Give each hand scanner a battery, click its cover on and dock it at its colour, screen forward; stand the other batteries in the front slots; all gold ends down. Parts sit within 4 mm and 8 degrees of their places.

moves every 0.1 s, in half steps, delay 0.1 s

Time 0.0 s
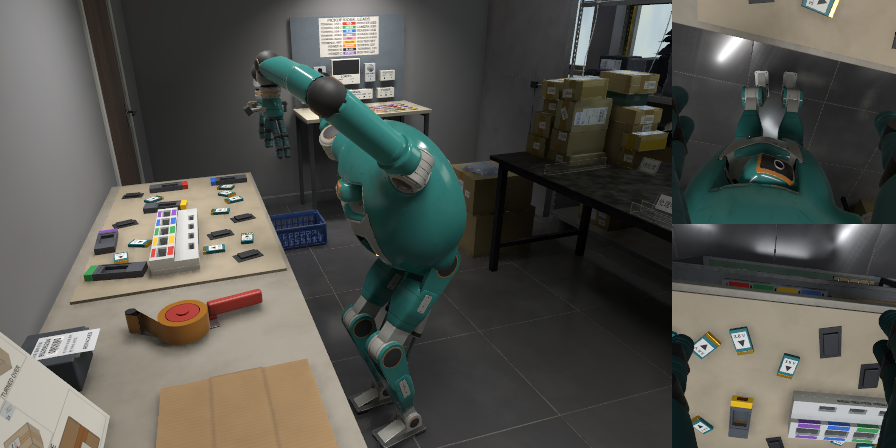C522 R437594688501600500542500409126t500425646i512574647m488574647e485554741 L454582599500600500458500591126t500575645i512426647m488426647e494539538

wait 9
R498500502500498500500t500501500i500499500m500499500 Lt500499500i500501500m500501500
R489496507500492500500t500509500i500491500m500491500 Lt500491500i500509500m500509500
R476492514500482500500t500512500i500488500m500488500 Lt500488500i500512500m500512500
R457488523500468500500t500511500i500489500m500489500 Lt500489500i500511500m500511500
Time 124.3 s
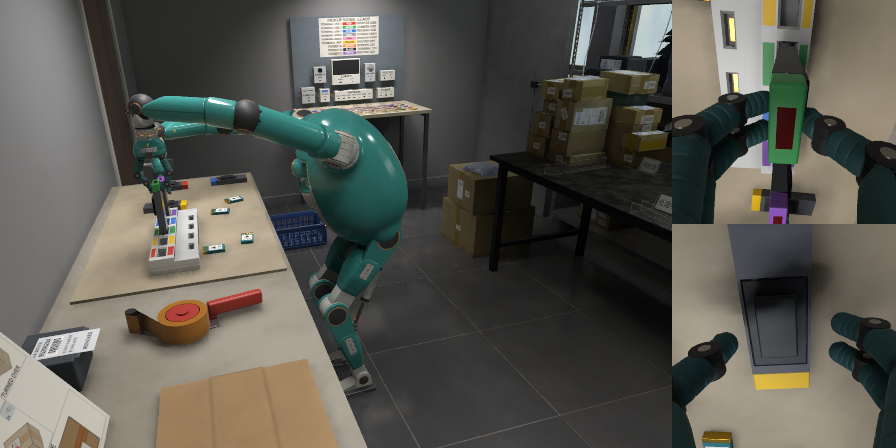C522 R336643684500600500481500598066t500458645i512541647m488541647e386588739 L362608599500600501404500473015t500517644i512485646m488485646e436559593

L502536500
L502536500
L502528500
L500514500
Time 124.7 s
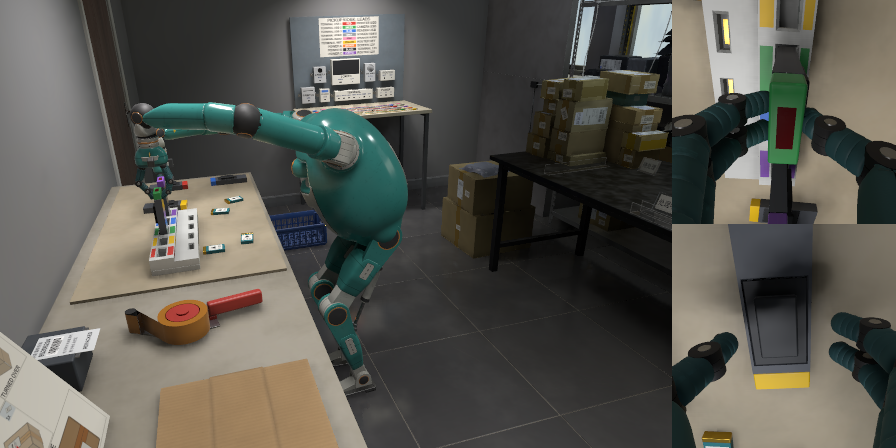C522 R336643684500600500481500598066t500458645i512541647m488541647e386588739 L362616599500600500404500473015t500517644i512485646m488485646e436561590

hold
hold
R498500496 Lt500478490i500518492m500517493
R499502494 L500498500t500492497i500506498m500506498
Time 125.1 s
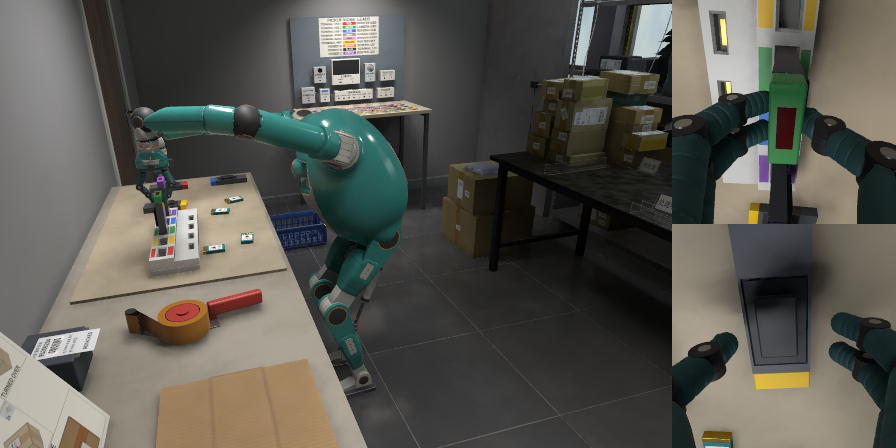C522 R335643684500600500481500598066t500458645i512541647m488541647e386588738 L362616599500600500404500473015t500517644i512485646m488485646e436561590

R499508494 L500490500t500501500i500499500m500499500
R501518494 L500482502t500502500i500498500m500498500
R500532496 L500466502t500503500i500497500m500497500
R500540500 L500456500t500503500i500497500m500497500
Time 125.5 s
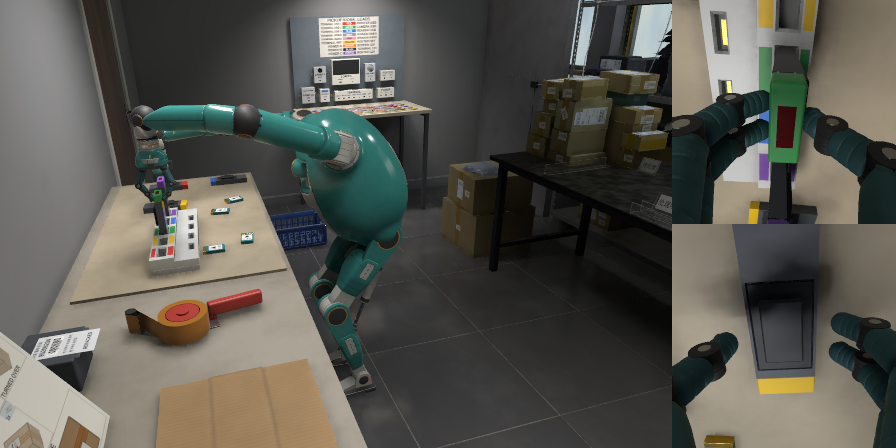C522 R335645683500600500481500598066t500458645i512541647m488541647e386590737 L362614599500600500404500473020t500520645i512483647m488483646e436560591

R500536502 L500462500m500497500
R500526500t500504500i500496500m500496500 L500476500i500496500m500497500
R500514500t500505500i500495500m500495500 L500488500t500501500m500497500
R500506500t500505500m500495500 L500496500t500501500i500497500
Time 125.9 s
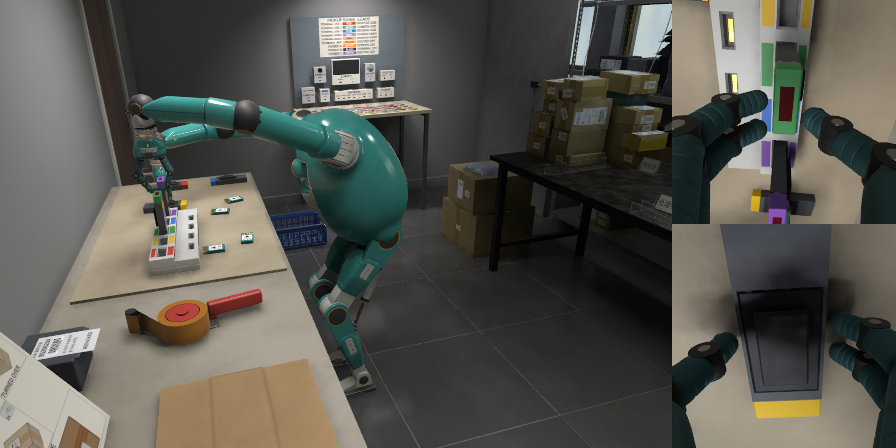C522 R335652683500600500481500598063t500460645i512539647m488539647e386593737 L362607599500600501404500473026t500522645i512480647m488480646e436558593

R500502500t500505500i500495500m500495500 Lt500502500m500498500
Rt500505500i500495500m500495500
Rt500501500i500499500m500499500
Rt500512498i500491499m500491499
Rt500525493i500482496m500482496
Rt500534488i500474493m500474493
R500498500 L502500502500502500500t500504500i500496500m500496500
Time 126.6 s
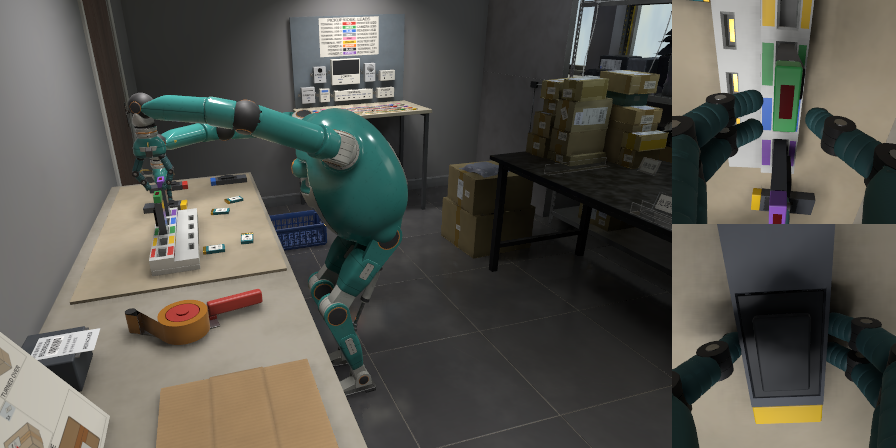C522 R335653683500600500481500598052t500465645i512534647m488534647e386593737 L362607599500600501404500473030t500524645i512477647m488477646e436558593

R502490500500502498500t500533489i500473493m500473493 L507496511506512501500
R506478499496508498500 L516490524513528505500i500496500
R519456492488522497500 L531488546523552513500
R534436486481538492500 L545488565532572520500e553494437
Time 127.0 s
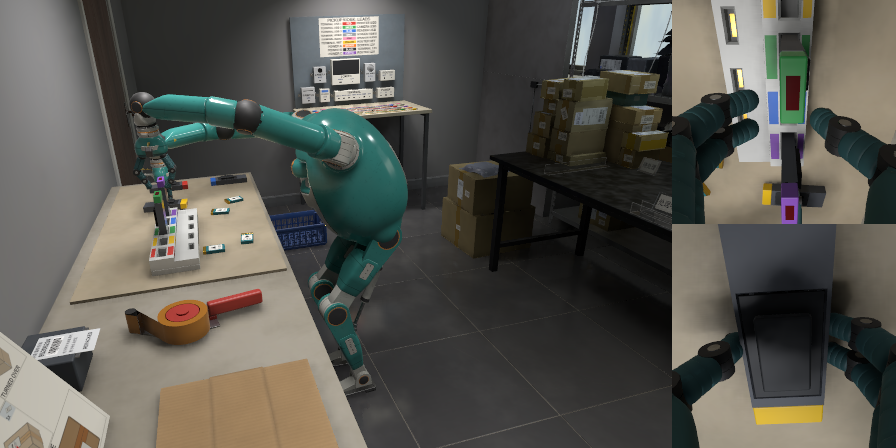C522 R336650683501600498486502599052t500466645i512534647m488534646e386591740 L364605603498600507401499488037t500528645i512474647m488474646e441557587

R551418477471558485500 L554492578537584528500
R565414473466572476500e503474565 L557496585536590536500
R576420468463578468500 L559500587535590544500
R586436465464580462500 L557506587535586550500
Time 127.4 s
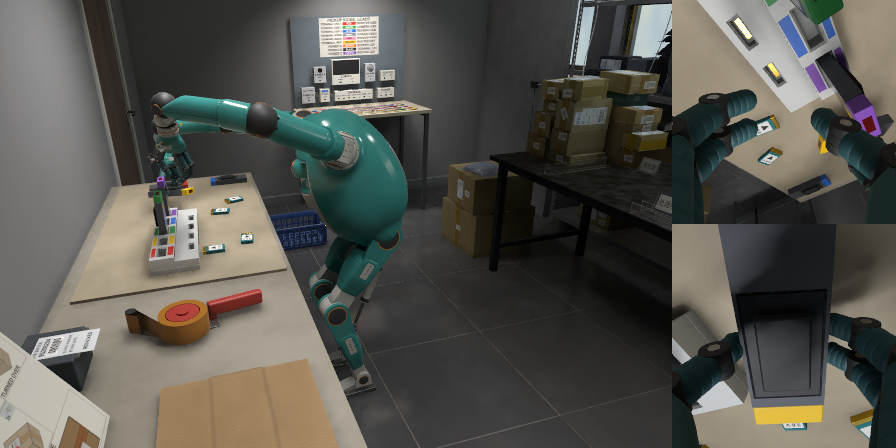C522 R348633677507597475532521592052t500466645i512534647m488534646e387587753 L376604621489592536415472545038t500528645i512473647m488473646e453561572

R595462460467578454500 L554518580532578556500
R601482457467574448500 L547526571528568557500
R601502457470568444500 L535526552521550545500
R591512462474556447500 L521520532513532530500
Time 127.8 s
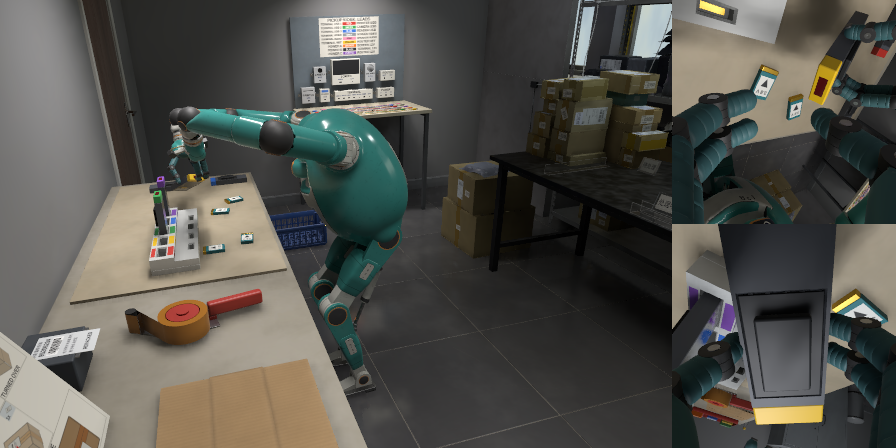C522 R369626667515583447583519553051t500466645i512534647m488534646e389591767 L386607637482576562467435569038t500528645i512473647m488473646e461571563

R566514471480540460500 L508510515506516515500
R542510480489524473500 L503504506e504498498
R519506490494512485500e503502508
R506502497
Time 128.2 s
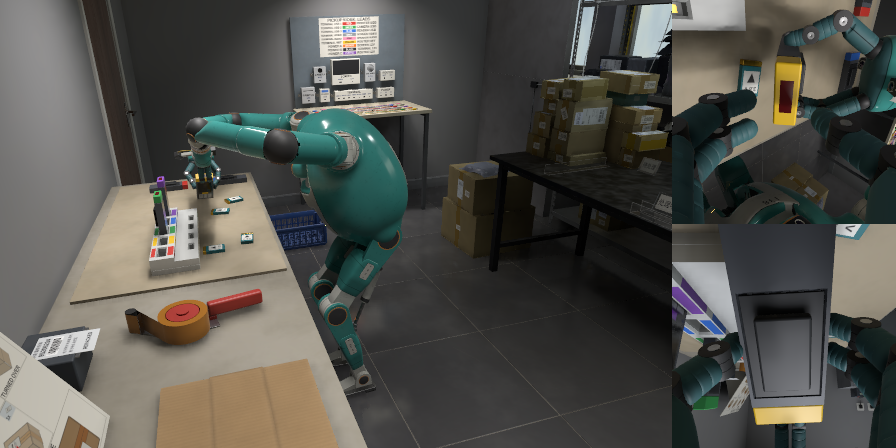C522 R381628661519572433596501527051t500466645i512534647m488534646e391595771 L388609641481571568481430569038t500528645i512473647m488473646e462572562

R500498500
hold
hold
hold
L496508504500500502500
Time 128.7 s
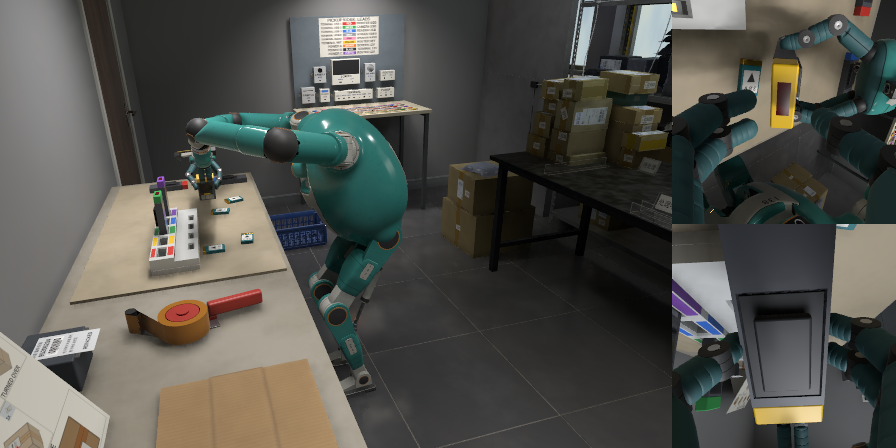C522 R381628661519571432596500527051t500466645i512534647m488534646e391594772 L388609641482571568481430569038t500528645i512473647m488473646e462572562

L493516509
L492526521
L493530529t500497501i500505500m500504500
L493528527500500502500t500496501
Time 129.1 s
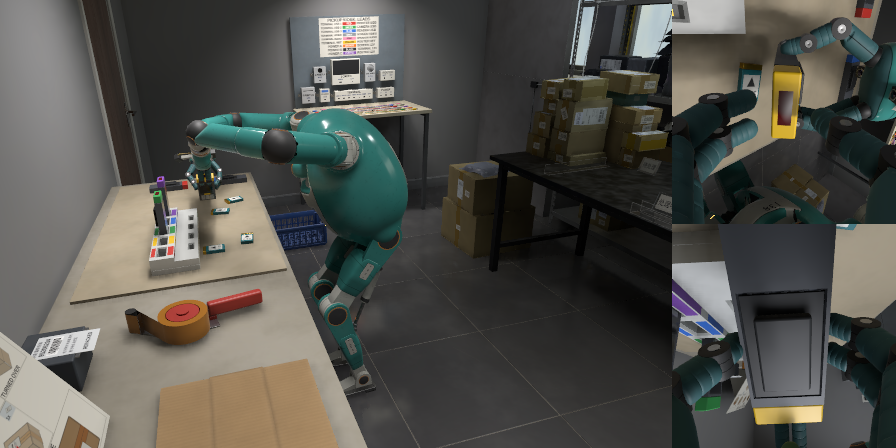C522 R381628661519571432596500527051t500466645i512534647m488534646e391594772 L387613644481571567481430569038t500528645i512473647m488473646e459573563

L496522520t500496500i500505500m500504500
L497512510t500495500i500505500m500504500
Lt500494500i500505500m500504500
Li500505500m500504500
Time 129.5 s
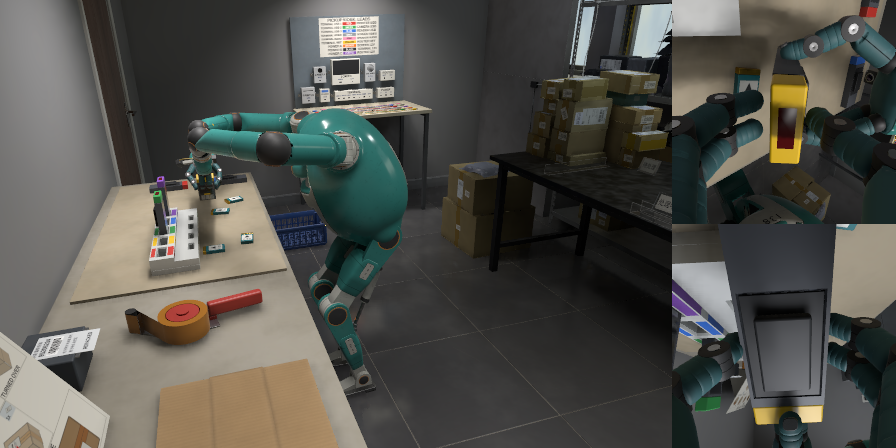C522 R381628661519571432596500527051t500466645i512534647m488534646e391594772 L386617647480571567482430569027t500523646i512479647m488478646e457575564

Lt500495500i500505500m500504500
Lt500495500i500505500m500504500
Lt500499500i500506500m500504500
Li500500499m500504500
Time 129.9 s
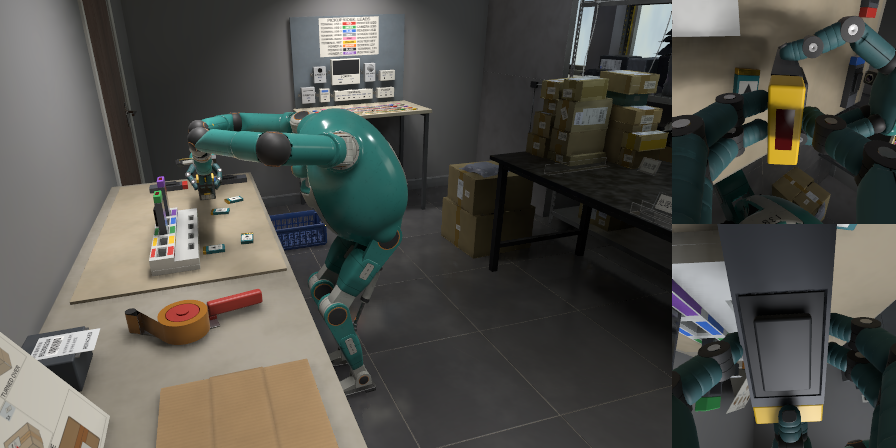C522 R381628661519571432596500527051t500466645i512534647m488534646e391594772 L386617647480571567482430569018t500519646i512483647m488483647e457575564

Lt500492497i500506498m500504499
Rt500525493i500479495m500479495 Lt500479491i500514494m500511495
Rt500509498i500493499m500493499 Lt500470484i500522490m500519491
R500498502t500499500i500501500m500501500 Lt500468482i500525488m500522489
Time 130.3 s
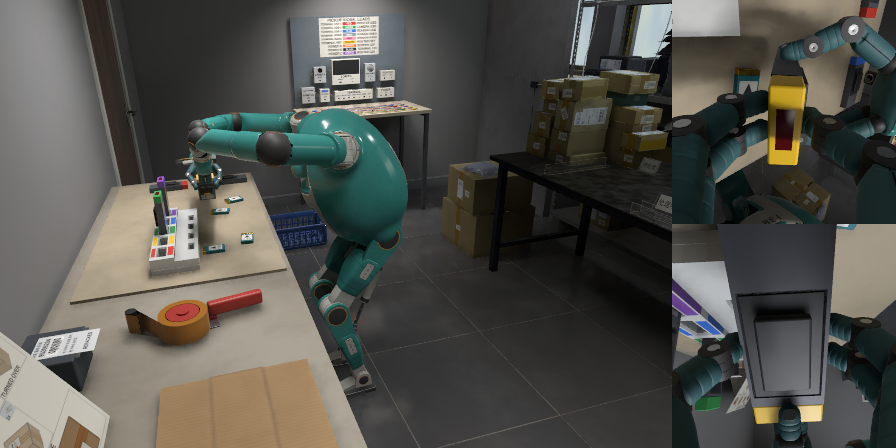C522 R381628661519571432596500527053t500465645i512535647m488535647e391594772 L386617647480571567482430569015t500516645i512484647m488484646e457575564

R499496506t500498500i500502500m500502500 Lt500470483
R497490512t500497500i500503500m500503500 L500498498m500523490
R492480521502498502500t500497500i500504500m500504500 L501488488498498496500
R486470533t500495500i500505500m500505500 L503476474497494492500
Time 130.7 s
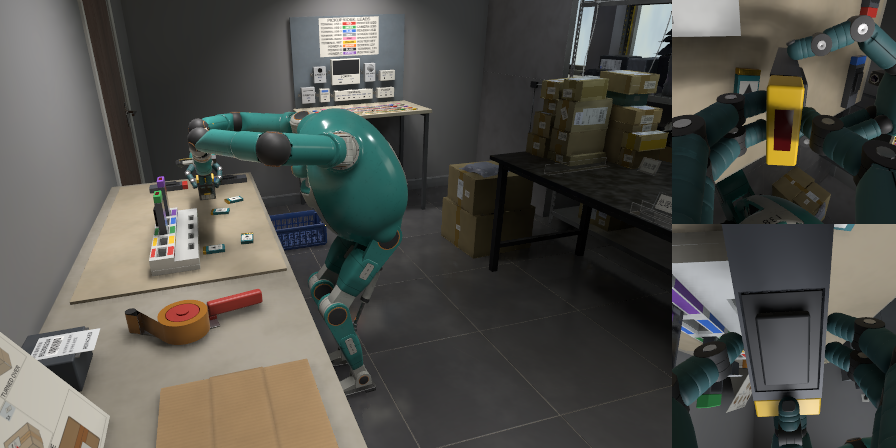C522 R380625664519572433596501527060t500461645i512539647m488539647e392593773 L386616646481572566480431569015t500516645i512484647m488484646e458574564

R475466548505490511500i500503500m500503500 L501458452492480481500
R461466564508482519500 L500446430488466466500
R443470578511472529500 L494446409481448456500
R430478587514464536500 L489458396476434447500
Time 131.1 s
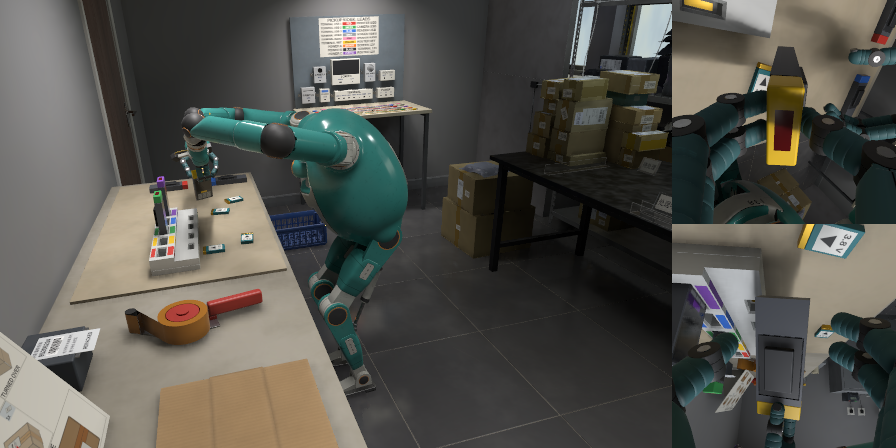C522 R371618680516578440589514543066t500458645i512541647m488541647e394589778 L385606629484584552443449564015t500516645i512484646m488484646e461567564

R424486592518458536500 L486472390472426447500e495454524
R421492594518454536500 L486486386469420450500e489458527
R421496594518452536500 L487496382466418458500e487468525
R421500594520450534500 L487502384465416466500e481476524
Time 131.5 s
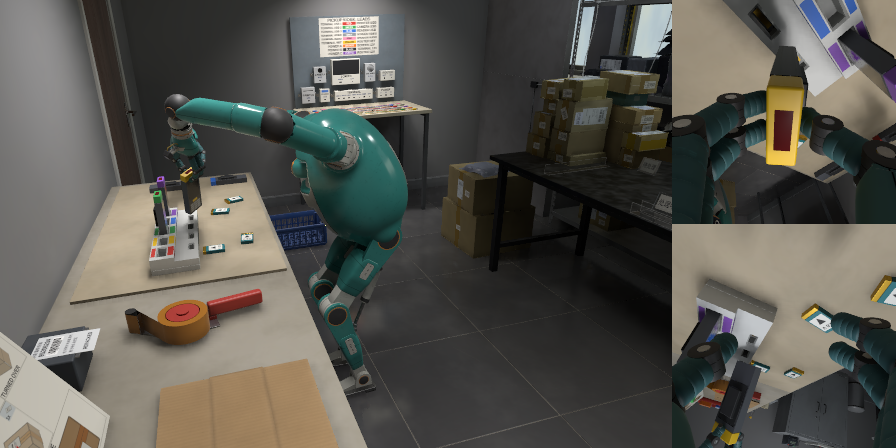C522 R354617701512589456563527572066t500458645i512541647m488541647e395586779 L383604604493597525404487524015t500516645i512484646m488484646e459559569

R422510592523450531500 L488510390465420474500e481482522
R426524588523448529500 L490516404468428480500e480488520
R428542585523446527500 L492514429475446487500
R431556581523446525500 L495510457483466494500
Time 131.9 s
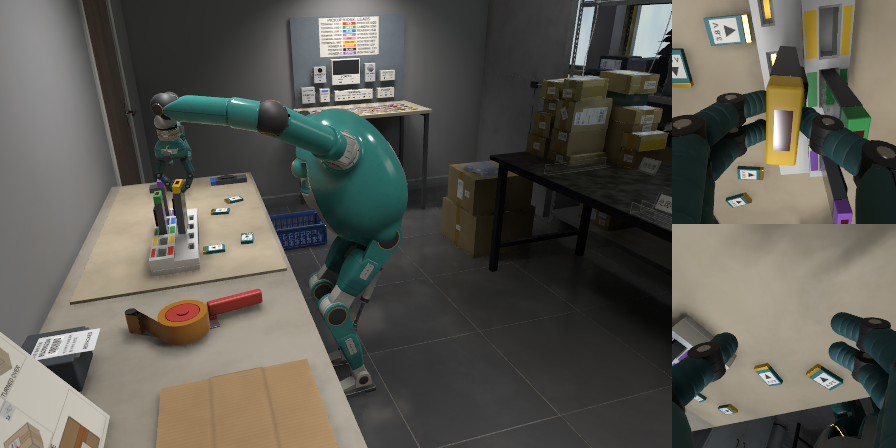C522 R338623720508596475525523594066t500458645i512541647m488541647e393585776 L381606585499600503402500478015t500516645i512484646m488484646e455556573

R433568579524446521500 L498506480490484497500
R433570577524446519500 L499502494496494500500
R438566572525448515500
R445560564523454513500
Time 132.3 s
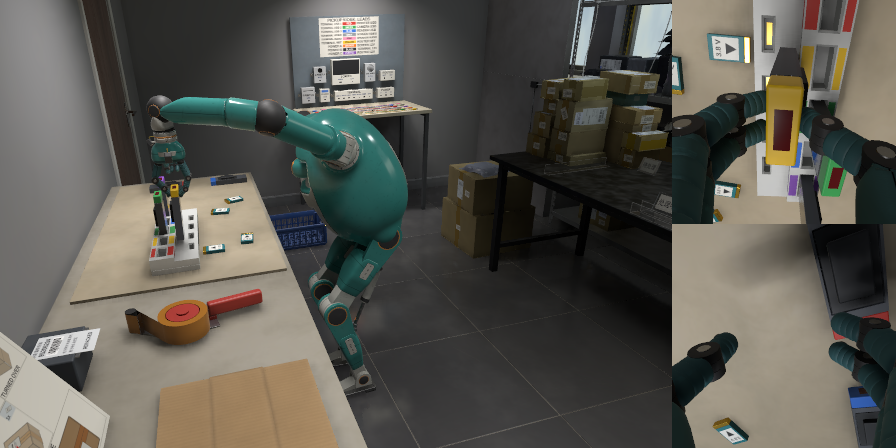C522 R325637737503600493485507599066t500458645i512541647m488541647e391588771 L381607583500600500404500473015t500516645i512484646m488484646e455556574

R461546546517466510500
R475530529511478505500
R487512513506488503500
R496502504
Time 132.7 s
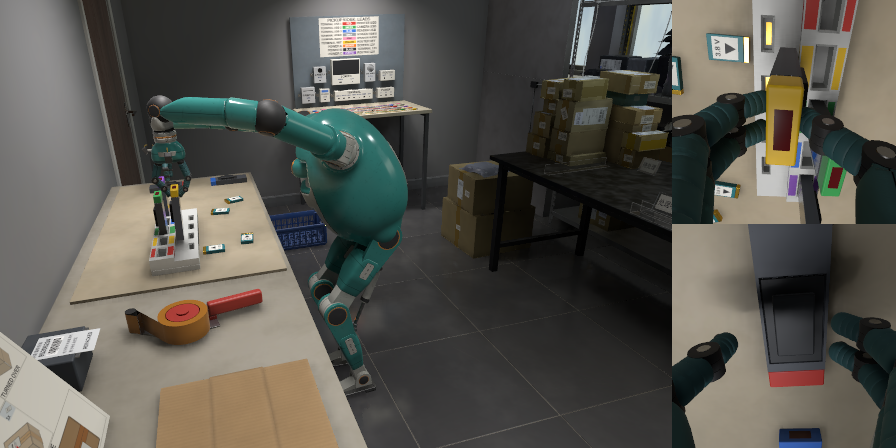C522 R320643743501600500471500596066t500458645i512541647m488541647e390590768 L381607583500600500404500474015t500516645i512484646m488484646e455556574

hold
hold
L486500496500500498500
L471500491
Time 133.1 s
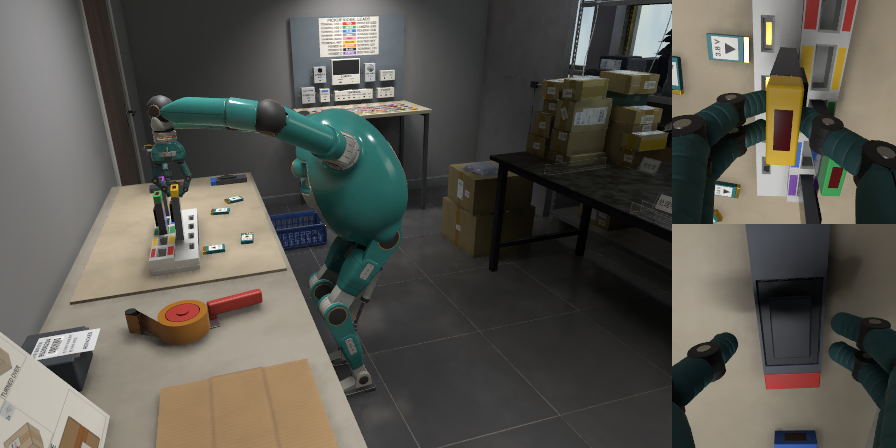C522 R320642743500600500471500596066t500458645i512541647m488541647e390590768 L379607583500600500404500474015t500516645i512484646m488484646e453556575

L453500485500500496500
L446500482500500496500t500471485m500523489
L451502485
L463500488500500498500
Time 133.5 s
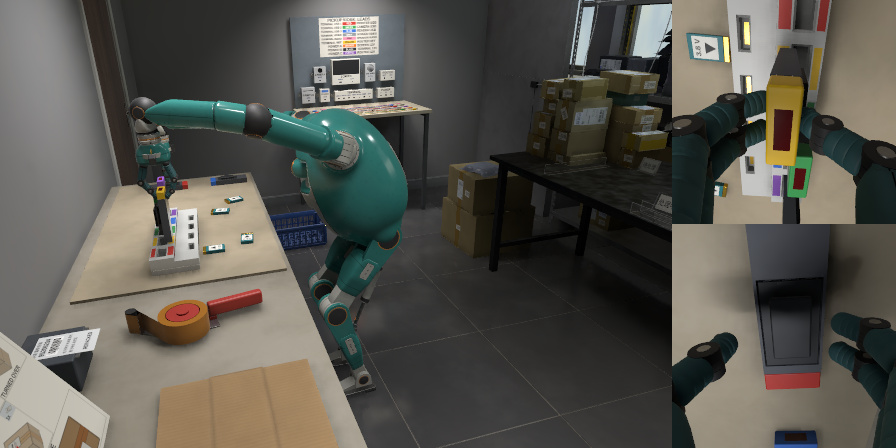C522 R320643743500600500471500596066t500458645i512541647m488541647e390590768 L369608579503600501404503474015t500516645i512484646m488484646e442560583

L481502494
L494508499
L502522498
L502534498
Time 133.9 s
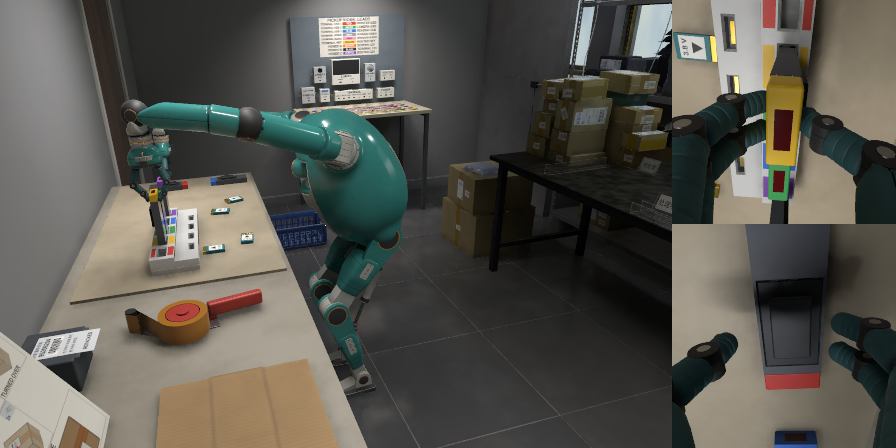C522 R320642743500600500471500596066t500458645i512541647m488541647e390590768 L367610579503600501404504474015t500516645i512484646m488484646e439563586

L502536500
L502528502
L502516500
L500504500
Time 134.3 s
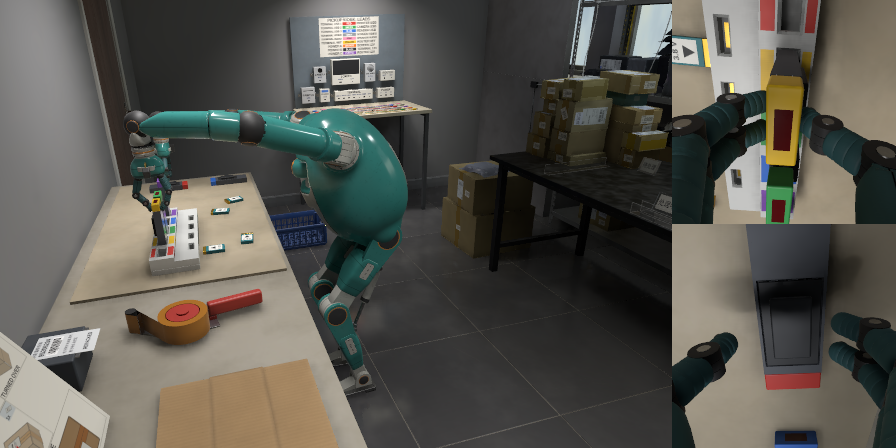C522 R320642743500600500471500596066t500458645i512541647m488541647e390590768 L367616579503600501404503474014t500516645i512484646m488484646e440565583

hold
hold
R498502502 Lt500485494i500513495m500512495
R497502506 L500498500t500501500i500501500m500501500
R497508508500502500500 L500490500t500501500i500499500m500499500
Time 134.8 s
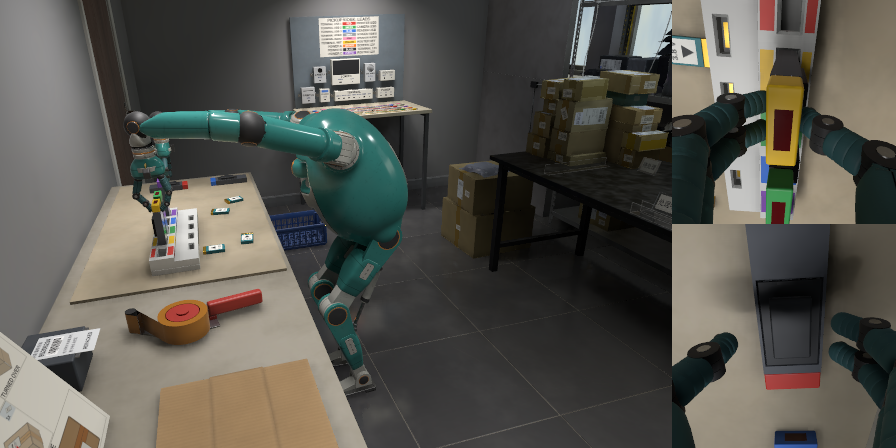C522 R320643743500600500471500596066t500458645i512541647m488541647e390590768 L367616579503600501404503474015t500516645i512484647m488484646e440565583

R497516508 L500482500t500502500i500497500m500497500
R499530506 L498466500t500502500i500496500m500496500
R500540502 L498458500t500505500i500494500m500495500
R500538500 L498464500i500496500
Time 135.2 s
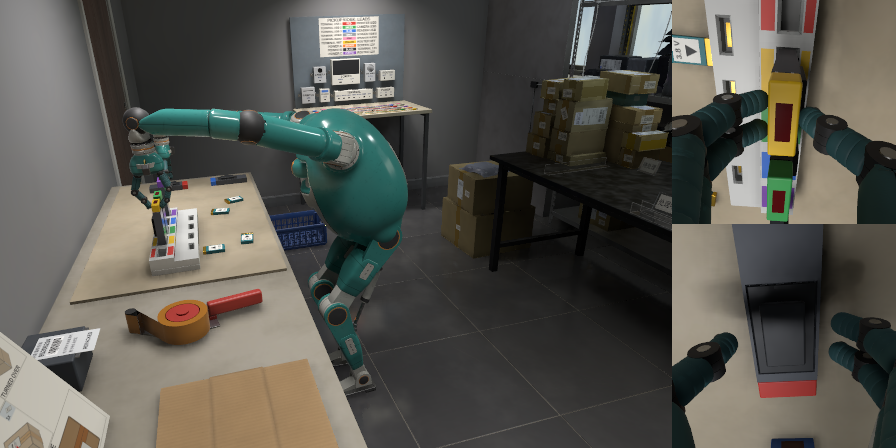C522 R319647745500600500472500596066t500458645i512541647m488541647e390593768 L367611579503600501404503474022t500520646i512480647m488480646e439563586

R500528500t500504501i500496500m500496500 L500474500
R500516500t500505501i500495500m500495500 L500486500
R500506500t500505500i500495500m500495500
Rt500505500i500495500m500495500
